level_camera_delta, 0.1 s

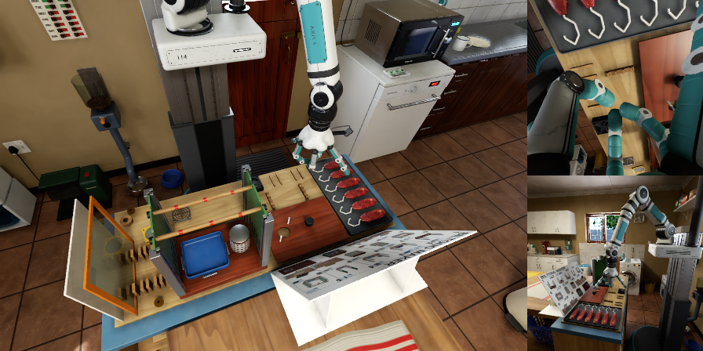R 181 607 576, 2 100 -5, -72 -2 -70, 11, tips 0 -14 132, 111 -36 130, 8 11 132, -8 11 131, -108 -35 133. Base. Camera 757, 3 76 65, 100 -4 0

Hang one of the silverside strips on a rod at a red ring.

R514518519500510499502t500499501i501500499m501501501r499501501l495498495 B500500500
